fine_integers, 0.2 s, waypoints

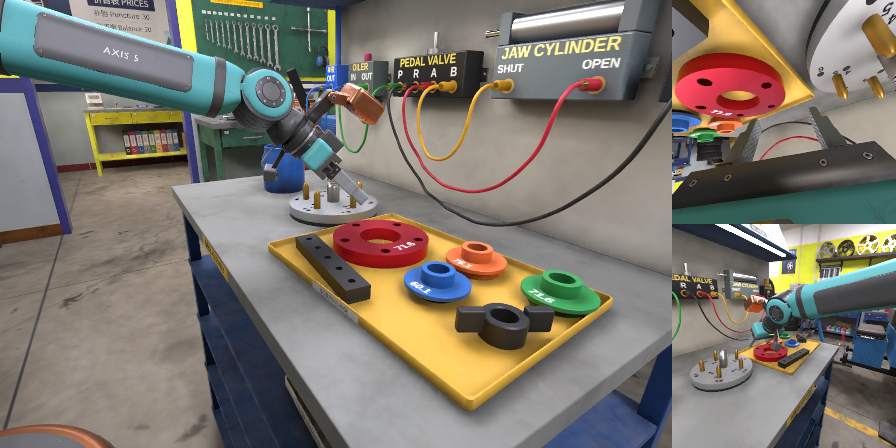R 767 33 87, 70 -11 -71, 17 99 0, 67. Camera 503 -564 262, 33 88 -34, 93 -36 0
76675,3262,8706,2000,23517,-760,6698

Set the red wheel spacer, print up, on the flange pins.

77503,1561,7514,2741,23405,-1146,6698
